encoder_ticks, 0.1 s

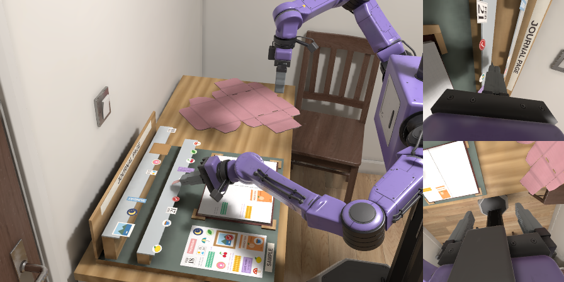R joints 143 24 58 96 106 100 -156, 459 -80 285, 0 0 -100, 0 -100 0, 94. L joints 60 55 110 97 13 43 134, 699 243 98, 89 -15 -44, 43 -8 90, 0. Torso joints 726. Base. Camera 455 1256 919, 14 -82 -55, -98 -18 2
3675,2321,2705,3135,3252,3188,270,94,2729,2668,3304,3152,2196,2540,3576,0,726,0,0,2048

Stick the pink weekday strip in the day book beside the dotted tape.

3674,2321,2705,3136,3251,3187,270,94,2824,2721,3228,3121,2663,2428,3188,0,726,0,0,2048
